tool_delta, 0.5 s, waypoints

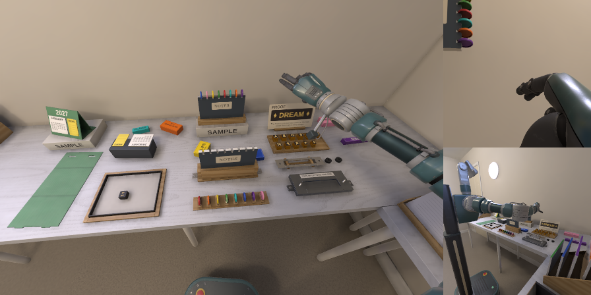R 274 313 580, 6 34 94, -83 -51 24, 96, tips 15 -12 123, 23 106 124, 6 106 125, -10 40 66, -21 39 60. Base. Camera 592, 0 74 67, 100 0 0

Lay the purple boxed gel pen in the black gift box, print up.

R471329524572526542500t500500500i499500500m499500500r500500500l500500500 B500500500
